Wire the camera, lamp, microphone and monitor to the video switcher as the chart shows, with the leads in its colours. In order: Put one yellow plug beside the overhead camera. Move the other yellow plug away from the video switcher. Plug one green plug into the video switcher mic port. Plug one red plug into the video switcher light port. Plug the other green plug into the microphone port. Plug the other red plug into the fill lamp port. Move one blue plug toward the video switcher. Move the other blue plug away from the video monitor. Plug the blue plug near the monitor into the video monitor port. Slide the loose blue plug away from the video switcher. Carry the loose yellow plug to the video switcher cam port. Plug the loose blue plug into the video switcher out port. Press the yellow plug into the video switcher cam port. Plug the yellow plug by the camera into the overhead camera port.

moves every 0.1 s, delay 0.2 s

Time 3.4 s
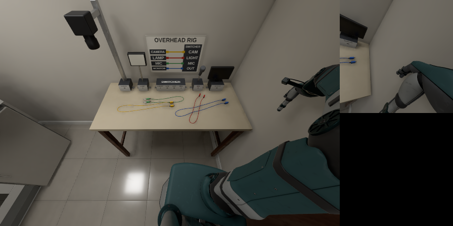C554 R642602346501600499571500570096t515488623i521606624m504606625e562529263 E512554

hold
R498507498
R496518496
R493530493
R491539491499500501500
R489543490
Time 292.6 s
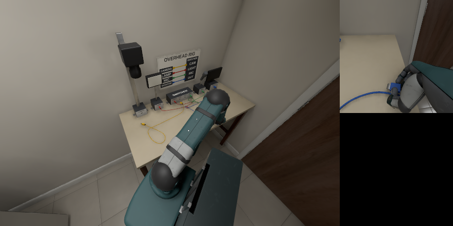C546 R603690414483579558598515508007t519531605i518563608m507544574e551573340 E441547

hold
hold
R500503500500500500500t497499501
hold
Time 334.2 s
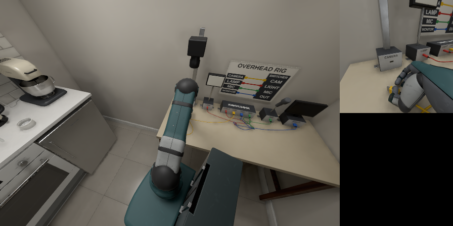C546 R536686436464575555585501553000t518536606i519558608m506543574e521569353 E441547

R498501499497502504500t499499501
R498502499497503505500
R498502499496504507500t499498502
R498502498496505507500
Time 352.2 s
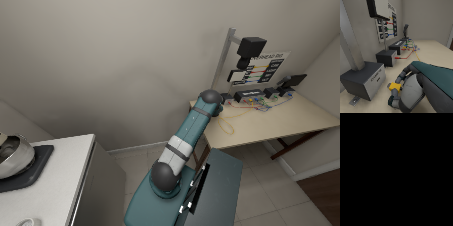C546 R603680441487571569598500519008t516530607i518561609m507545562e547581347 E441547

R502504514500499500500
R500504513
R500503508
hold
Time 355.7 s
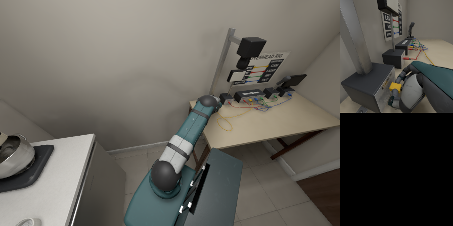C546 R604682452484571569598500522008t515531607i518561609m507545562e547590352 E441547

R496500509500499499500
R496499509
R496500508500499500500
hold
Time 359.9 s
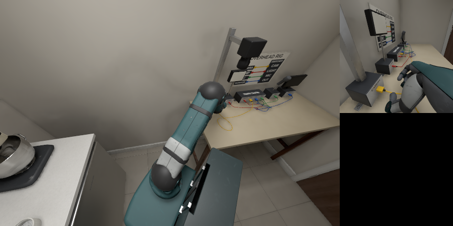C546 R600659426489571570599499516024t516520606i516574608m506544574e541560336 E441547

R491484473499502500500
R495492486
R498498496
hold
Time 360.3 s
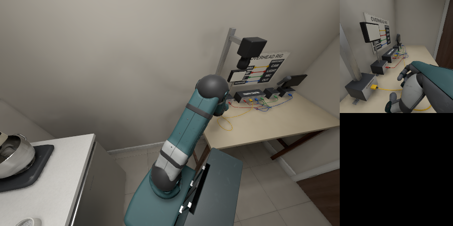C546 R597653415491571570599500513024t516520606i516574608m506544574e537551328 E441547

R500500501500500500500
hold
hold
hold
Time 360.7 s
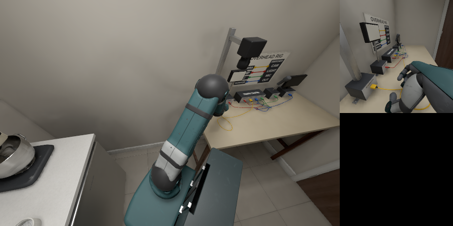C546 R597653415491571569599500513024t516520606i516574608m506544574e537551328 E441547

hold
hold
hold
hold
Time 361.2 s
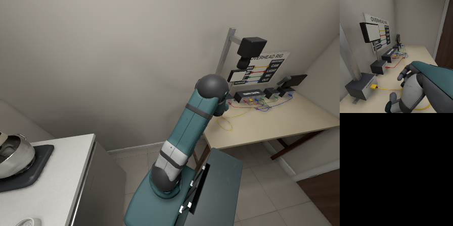C546 R597653415491571569599500513024t516520606i516574608m506544574e537551328 E441547

done
